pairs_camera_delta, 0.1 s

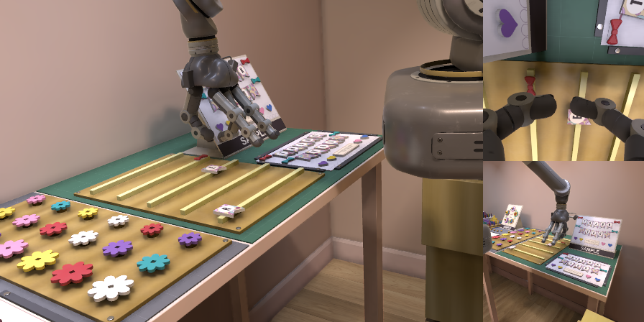R -52 -45 1051, 12 95 28, 80 7 -59, 14, tips 0 -20 158, 30 123 159, 0 17 160, -30 125 157. Camera 321, -9 -95 -30

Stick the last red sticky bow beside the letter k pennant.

position x=-31 y=+5 z=+23 rotation rx=+0.6 ry=-0.5 rz=+1.4 grip=-1 thumb thumb_x=+0 thumb_y=+0 thumb_z=+0 index index_x=+0 index_y=+3 index_z=-3 middle middle_x=+0 middle_y=+0 middle_z=+0 ring ring_x=+0 ring_y=+0 ring_z=+0
